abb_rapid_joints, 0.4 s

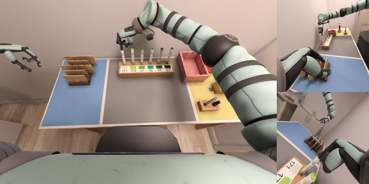R joints 84 22 -64 53 -77 70 102, 554 82 170, -9 26 -96, -3 96 27, 0, tips 17 37 67, 14 42 105, 5 36 63. L joints 98 94 -120 75 -42 94 87, 405 438 206, -43 -36 -83, -64 76 0, 15, tips 13 -20 104, 13 -59 105, 6 -36 62. Torso joints 249. Base. Head 0 57. Camera 119 2 553, 44 0 -90, 0 -100 0
T_ROB_R: MoveAbsJ [83.8,22.3,-63.9,52.9,-76.7,70.0,101.9], vmax, fine, tool0;
T_ROB_R: g_MoveTo 0.0;
T_ROB_R: Set_thumb [17.5,37.4,67.5];
T_ROB_R: Set_index [14.1,41.8,105.1];
T_ROB_R: Set_middle [4.9,36.5,62.8];
T_ROB_L: MoveAbsJ [98.4,94.2,-119.8,75.2,-41.8,94.1,87.1], vmax, fine, tool0;
T_ROB_L: g_MoveTo 15.3;
T_ROB_L: Set_thumb [13.2,-19.9,104.5];
T_ROB_L: Set_index [13.0,-59.1,105.1];
T_ROB_L: Set_middle [5.6,-36.5,61.8];
Set_torso [248.5];
Set_base [0.0,0.0,0.0];
Set_head [0.0,57.2];

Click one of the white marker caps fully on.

T_ROB_R: MoveAbsJ [83.2,20.6,-64.5,49.7,-76.7,70.4,99.7], vmax, fine, tool0;
T_ROB_R: Set_thumb [17.4,37.3,67.4];
T_ROB_R: Set_index [13.9,40.2,104.7];
T_ROB_R: Set_middle [4.7,36.9,62.8];
T_ROB_L: MoveAbsJ [98.1,93.3,-119.8,73.9,-41.6,94.7,86.7], vmax, fine, tool0;
T_ROB_L: g_MoveTo 15.6;
T_ROB_L: Set_thumb [13.3,-19.8,104.5];
T_ROB_L: Set_index [12.9,-59.3,105.6];
T_ROB_L: Set_middle [5.6,-36.5,61.7];
Set_torso [247.3];
Set_base [0.0,0.1,0.0];
